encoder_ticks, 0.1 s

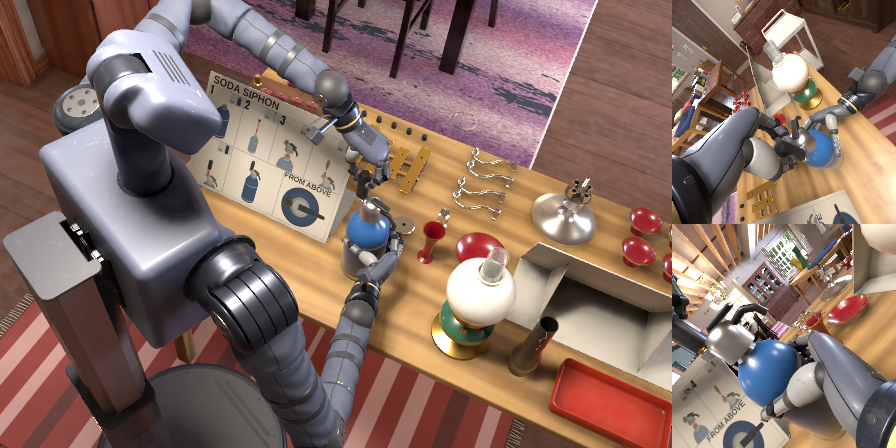R joints 3 25 -38 87 -142 -10 -109, 520 -55 143, 36 92 -13, 93 -36 1, 94, tips 16 -11 123, 22 98 125, 4 98 125, -12 97 122, -26 94 107. L joints 99 28 -110 101 90 -37 8, 513 -13 312, 1 1 -100, -41 91 1, 18, tips 16 -30 124, 23 -62 125, 7 -64 125, -10 -43 56, -22 -42 51. Torso joints 827. Base. Camera -195 -606 1392, 43 40 -81, 75 -65 8
2087,2338,1611,3041,433,1935,802,94,16,-11,123,22,98,125,4,98,125,-12,97,122,-26,94,107,3178,2362,795,3194,3071,1629,2142,18,16,-30,124,23,-62,125,7,-64,125,-10,-43,56,-22,-42,51,827,0,0,2048

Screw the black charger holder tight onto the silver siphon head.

2089,2340,1606,3035,434,1936,806,79,12,18,127,20,79,127,3,88,126,-12,93,122,-26,93,108,3085,2362,916,3103,3245,1519,1774,3,15,-48,118,22,-53,122,6,-54,121,-10,-43,56,-21,-42,51,826,0,0,2048
